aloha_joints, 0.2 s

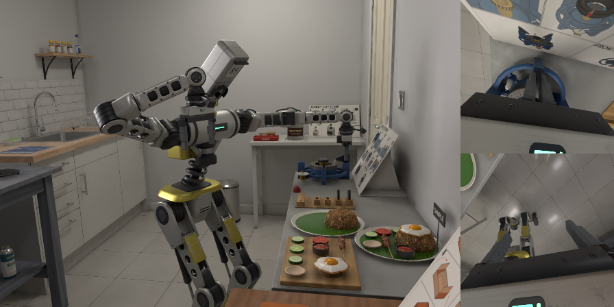R joints 142 69 -105 119 -57 111 -126, 300 -290 325, 0 0 -100, 0 -100 0, 110. L joints 62 83 -58 56 85 -91 2, 353 665 107, 1 0 -100, 49 -87 0, 7. Torso joints 374. Base. Camera 1213 -1162 534, -65 73 -19, 75 66 -4
[1.083, 1.440, -1.017, 0.982, 1.483, -1.583, 0.036, 0.07, 2.480, 1.212, -1.825, 2.081, -0.987, 1.931, -2.204, 1.00, 0.374, 0.000, 0.000, 0.000]

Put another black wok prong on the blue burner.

[1.067, 1.443, -1.022, 0.990, 1.495, -1.562, 0.041, 0.00, 2.480, 1.211, -1.825, 2.081, -0.987, 1.931, -2.204, 1.00, 0.374, 0.000, 0.000, 0.000]
